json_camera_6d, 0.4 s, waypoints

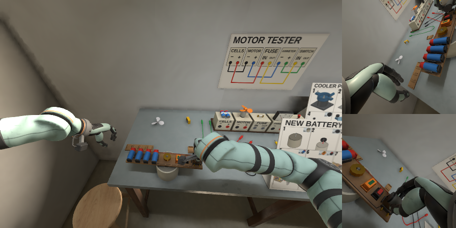R 102 163 480, 0 77 64, 9 -63 77, 21, tips 13 23 104, 18 56 105, 4 57 105. L -252 112 504, 1 77 64, -49 56 -67, 22, tips 13 -22 104, 17 -56 106, 4 -56 105. Base. Camera 1396, -1 -77 -64
{"right": {"position": [0.102, 0.163, 0.480], "rotation": [-0.996, -0.055, 0.073, 0.091, -0.634, 0.768], "gripper": 0.021, "thumb": [0.013, 0.023, 0.104], "index": [0.018, 0.056, 0.105], "middle": [0.004, 0.057, 0.105]}, "left": {"position": [-0.252, 0.112, 0.504], "rotation": [0.873, 0.306, -0.380, -0.488, 0.562, -0.668], "gripper": 0.022, "thumb": [0.013, -0.022, 0.104], "index": [0.017, -0.056, 0.106], "middle": [0.004, -0.056, 0.105]}, "base": [0.000, 0.000, 0.000]}

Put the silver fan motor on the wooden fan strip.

{"right": {"position": [0.103, 0.171, 0.486], "rotation": [-0.996, -0.061, 0.069, 0.092, -0.633, 0.769], "gripper": 0.006, "thumb": [0.015, 0.040, 0.099], "index": [0.018, 0.045, 0.102], "middle": [0.004, 0.050, 0.103]}, "left": {"position": [-0.252, 0.112, 0.504], "rotation": [0.873, 0.306, -0.380, -0.488, 0.562, -0.668], "gripper": 0.022, "thumb": [0.013, -0.022, 0.104], "index": [0.017, -0.056, 0.106], "middle": [0.004, -0.056, 0.105]}, "base": [0.000, 0.000, 0.000]}
